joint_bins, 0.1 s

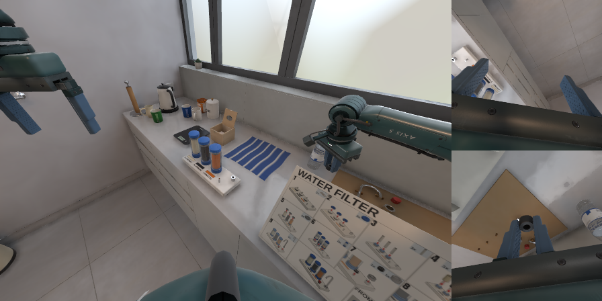R joints 91 59 -90 99 -103 98 -64, 481 -363 243, 5 -25 -97, 98 21 0, 20. L joints 143 61 -114 103 -60 107 -138, 380 316 454, 0 0 -100, 0 100 0, 110. Torso joints 458. Base. Camera 116 -1 599, 79 -1 -62, -1 -100 0

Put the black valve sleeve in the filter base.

131 119 131 127 130 131 122 22 128 128 128 128 128 128 128 255 128 128 128 128
